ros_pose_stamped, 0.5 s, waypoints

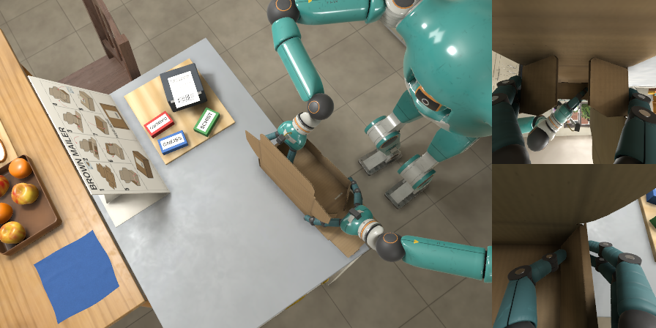R 616 -126 815, 71 -4 -71, 12 -98 18, 26, tips 0 -19 142, 12 25 146, -12 22 146. L 545 80 818, 9 -85 -51, 100 9 2, 126, tips 0 84 140, 12 -81 142, -12 -82 141. Base. Camera 850 293 2018, -13 -34 -93, -84 54 -8
right_pose: {position: {x: 0.6160, y: -0.1258, z: 0.8147}, orientation: {x: 0.919, y: 0.087, z: 0.379, w: 0.059}}
right_gripper: {position: 0.0257}
right_thumb: {thumb_x: 0.0000, thumb_y: -0.0193, thumb_z: 0.1423}
right_index: {index_x: 0.0115, index_y: 0.0251, index_z: 0.1463}
right_middle: {middle_x: -0.0115, middle_y: 0.0219, middle_z: 0.1463}
left_pose: {position: {x: 0.5450, y: 0.0797, z: 0.8182}, orientation: {x: 0.589, y: 0.639, z: -0.326, w: 0.371}}
left_gripper: {position: 0.1261}
left_thumb: {thumb_x: 0.0000, thumb_y: 0.0839, thumb_z: 0.1395}
left_index: {index_x: 0.0115, index_y: -0.0811, index_z: 0.1417}
left_middle: {middle_x: -0.0115, middle_y: -0.0825, middle_z: 0.1409}
base: {forward: 0.0000, left: 0.0000, turn_left: 0.000}

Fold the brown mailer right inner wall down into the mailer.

right_pose: {position: {x: 0.6175, y: -0.1314, z: 0.8070}, orientation: {x: 0.933, y: 0.085, z: 0.345, w: 0.055}}
right_gripper: {position: 0.0229}
right_thumb: {thumb_x: 0.0000, thumb_y: -0.0170, thumb_z: 0.1420}
right_index: {index_x: 0.0115, index_y: 0.0239, index_z: 0.1463}
right_middle: {middle_x: -0.0115, middle_y: 0.0217, middle_z: 0.1462}
left_pose: {position: {x: 0.5457, y: 0.0803, z: 0.8162}, orientation: {x: 0.589, y: 0.640, z: -0.326, w: 0.371}}
left_thumb: {thumb_x: 0.0000, thumb_y: 0.0830, thumb_z: 0.1403}
left_index: {index_x: 0.0115, index_y: -0.0784, index_z: 0.1434}
left_middle: {middle_x: -0.0115, middle_y: -0.0818, middle_z: 0.1413}
base: {forward: 0.0000, left: 0.0001, turn_left: 0.000}
